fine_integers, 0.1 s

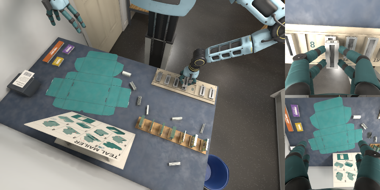R 333 -340 410, 0 0 -100, 0 100 0, 112, tips 19 -66 131, 19 66 131, -19 66 131, -19 -66 131. L 196 266 77, 0 -1 -100, 4 -100 1, 24, tips 19 19 131, 19 -21 131, -19 -21 131, -19 19 131. Base. Camera 736 155 830, -41 -14 -90, -35 94 2
33264,-34002,41006,-1,-31395,-24,11170,1857,-6587,13115,1857,6577,13118,-1857,6575,13119,-1857,-6572,13121,19642,26644,7670,31335,593,19,2362,1872,1876,13057,1857,-2106,13073,-1857,-2074,13074,-1857,1922,13085,0,0,0

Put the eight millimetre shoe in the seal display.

33264,-33995,41016,-1,-31402,-12,11170,1857,-6583,13117,1857,6567,13123,-1857,6567,13123,-1857,-6567,13123,20037,32277,6944,31426,46,28,897,1871,-16,12307,1857,738,11705,-1857,673,11795,-1857,-857,11811,-4,0,1
